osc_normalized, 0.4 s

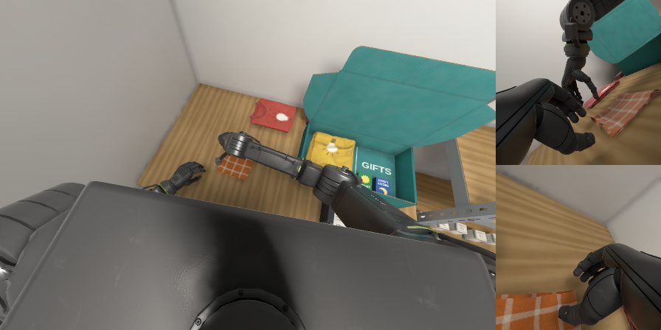R 439 166 875, 5 5 -100, 75 65 7, 44, tips 12 11 104, 18 67 105, 3 68 105, -11 68 102, -23 70 92. L 309 239 873, 54 -40 -74, -65 37 -67, 23, tips 13 -21 105, 18 -57 106, 3 -57 105, -11 -58 102, -24 -59 92. Base. Camera 110 13 1491, 40 7 -91, 18 -98 0

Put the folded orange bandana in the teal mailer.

[0.057, -0.118, -0.028, 0.001, 0.042, -0.466, -0.15, 0.000, -0.007, 0.000, 0.000, 0.007, 0.000, 0.000, 0.007, 0.000, 0.000, 0.007, 0.000, 0.000, 0.011, 0.000, 0.000, 0.000, 0.000, 0.000, 0.000, 0.000, 0.42, 0.000, 0.000, 0.000, 0.000, 0.000, 0.000, 0.000, 0.000, 0.000, 0.000, 0.000, 0.000, 0.000, 0.000, 0.000, 0.000, 0.000, 0.000]
